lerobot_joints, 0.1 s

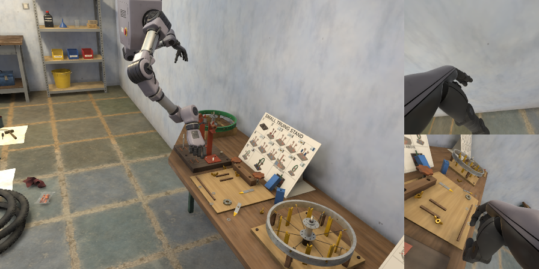R joints -51 45 97 -3 -60 128, 110 -608 118, 0 1 -100, -6 -100 -1, 15, tips 15 25 108, 23 67 109, 5 44 74, -11 40 66, -27 37 59. L joints -5 38 126 17 -86 41, 440 420 362, 0 0 -100, -93 -38 0, 96, tips 15 12 123, 26 -105 124, 5 -106 125, -16 -106 122, -40 -102 103. Torso joints 678. Base. Camera -505 -1798 871, 42 80 -42, 90 -44 6
{"right_j1.pos": -51.1, "right_j2.pos": 44.9, "right_j3.pos": 96.6, "right_j4.pos": -3.0, "right_j5.pos": -59.7, "right_j6.pos": 127.7, "right_grip.pos": 16, "right_thumb_x.pos": 15.4, "right_thumb_y.pos": 25.2, "right_thumb_z.pos": 108.3, "right_index_x.pos": 22.7, "right_index_y.pos": 66.6, "right_index_z.pos": 109.5, "right_middle_x.pos": 5.0, "right_middle_y.pos": 43.8, "right_middle_z.pos": 74.4, "right_ring_x.pos": -11.3, "right_ring_y.pos": 39.9, "right_ring_z.pos": 65.8, "right_little_x.pos": -27.0, "right_little_y.pos": 37.5, "right_little_z.pos": 59.2, "left_j1.pos": -4.6, "left_j2.pos": 38.4, "left_j3.pos": 126.4, "left_j4.pos": 16.7, "left_j5.pos": -86.1, "left_j6.pos": 41.2, "left_grip.pos": 100, "left_thumb_x.pos": 15.0, "left_thumb_y.pos": 12.0, "left_thumb_z.pos": 123.1, "left_index_x.pos": 25.9, "left_index_y.pos": -105.4, "left_index_z.pos": 124.4, "left_middle_x.pos": 5.0, "left_middle_y.pos": -106.2, "left_middle_z.pos": 125.3, "left_ring_x.pos": -16.1, "left_ring_y.pos": -106.3, "left_ring_z.pos": 121.7, "left_little_x.pos": -39.7, "left_little_y.pos": -102.0, "left_little_z.pos": 103.2, "t1.pos": 677.9, "forward.pos": 0.0, "left.pos": 0.0, "turn_left.pos": 0.0}

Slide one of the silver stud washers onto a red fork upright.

{"right_j1.pos": -46.5, "right_j2.pos": 42.7, "right_j3.pos": 84.0, "right_j4.pos": -3.3, "right_j5.pos": -50.6, "right_j6.pos": 125.2, "right_grip.pos": 15, "right_thumb_x.pos": 15.9, "right_thumb_y.pos": 26.8, "right_thumb_z.pos": 107.8, "right_index_x.pos": 22.7, "right_index_y.pos": 62.7, "right_index_z.pos": 108.5, "right_middle_x.pos": 5.0, "right_middle_y.pos": 43.8, "right_middle_z.pos": 73.3, "right_ring_x.pos": -11.3, "right_ring_y.pos": 39.9, "right_ring_z.pos": 64.9, "right_little_x.pos": -27.5, "right_little_y.pos": 37.4, "right_little_z.pos": 58.7, "left_j1.pos": -4.6, "left_j2.pos": 38.3, "left_j3.pos": 126.4, "left_j4.pos": 16.6, "left_j5.pos": -86.1, "left_j6.pos": 41.2, "left_grip.pos": 100, "left_thumb_x.pos": 15.0, "left_thumb_y.pos": 12.0, "left_thumb_z.pos": 123.1, "left_index_x.pos": 25.9, "left_index_y.pos": -105.4, "left_index_z.pos": 124.4, "left_middle_x.pos": 5.0, "left_middle_y.pos": -106.2, "left_middle_z.pos": 125.3, "left_ring_x.pos": -16.1, "left_ring_y.pos": -106.3, "left_ring_z.pos": 121.7, "left_little_x.pos": -39.7, "left_little_y.pos": -102.0, "left_little_z.pos": 103.2, "t1.pos": 677.9, "forward.pos": 0.0, "left.pos": -0.2, "turn_left.pos": 0.0}
